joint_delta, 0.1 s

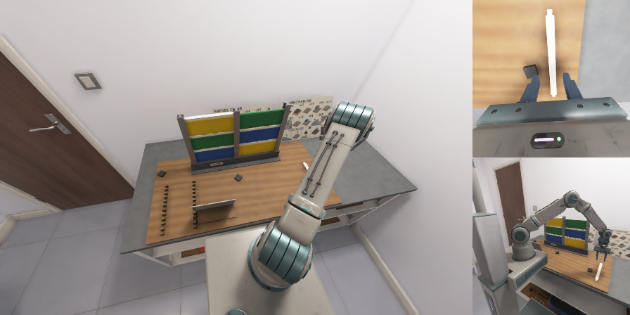R joints 45 54 -6 84 7 43 -56, 448 -447 135, 0 0 -100, 4 -100 0, 44. Torso joints 607. Base. Head -11 49. Camera 0 134 855, 64 -13 -76, -20 -98 0

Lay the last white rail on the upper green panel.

R505512501501507483505500 B500500500 E501500
